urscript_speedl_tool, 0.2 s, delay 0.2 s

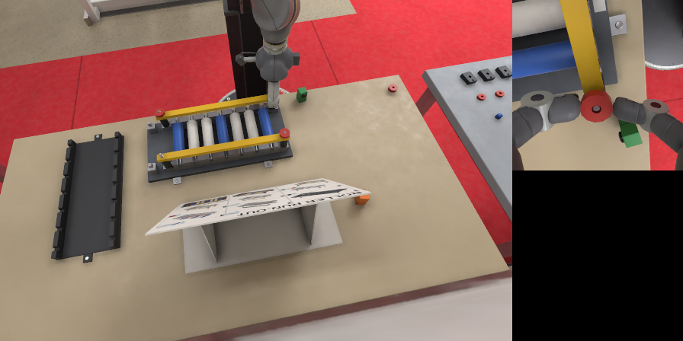R 33 651 584, 0 100 3, 5 -3 100, 27, tips 0 -27 158, 30 124 157, 0 24 160, -30 124 157. Base. Camera 1594, -3 90 44, 100 3 0

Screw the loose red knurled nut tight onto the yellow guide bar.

speedl(in_tool([-0.002, -0.001, -0.002, 0.00, -0.05, 1.97]), a=5)
rq_move(241)
set_thumb([0.000, 0.008, 0.000])
set_index([0.000, -0.024, 0.017])
set_middle([0.000, -0.005, 0.000])
set_ring([0.000, -0.025, 0.018])
set_base([0.000, 0.000, 0.00])
